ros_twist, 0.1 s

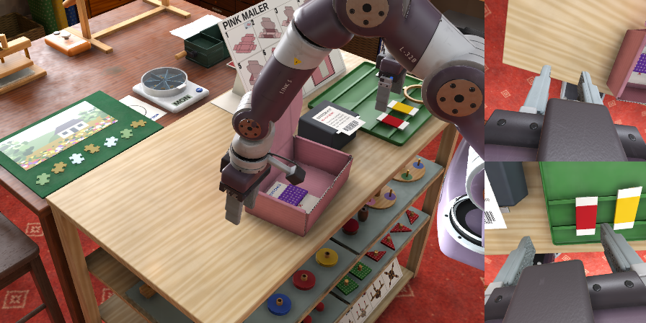R 384 -345 910, 1 1 -100, -4 -100 -1, 94. L 464 258 965, 14 0 -99, -3 -100 0, 40. Base. Camera 64 900 1689, 41 -66 -63, -85 -52 0

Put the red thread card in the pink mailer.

right_twist: {linear: {x: -0.044, y: -0.103, z: -0.152}, angular: {x: 0.00, y: -0.02, z: -0.37}}
right_gripper: {position: 0.094}
left_twist: {linear: {x: 0.000, y: 0.000, z: 0.000}, angular: {x: 0.00, y: 0.00, z: 0.00}}
left_gripper: {position: 0.040}
cmd_vel: {linear: {x: 0.000, y: 0.000}, angular: {z: 0.00}}
